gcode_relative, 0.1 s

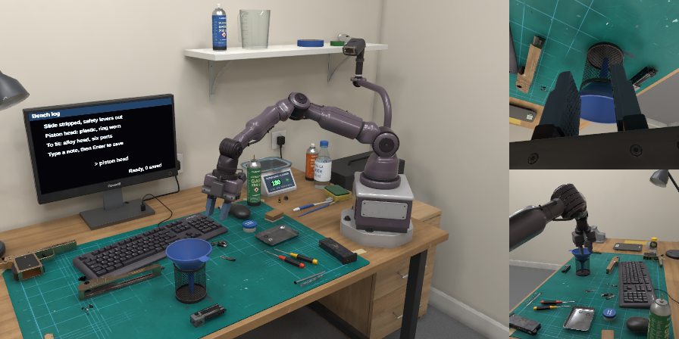R 459 338 178, 19 19 -96, -98 14 -16, 31. Camera 164 1433 700, 16 -93 -33, -98 -17 0

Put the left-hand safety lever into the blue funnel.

G91 G1 X-3.8 Y-4.0 Z-2.0 A-4.8 B-2.0 C7.5 S30.5
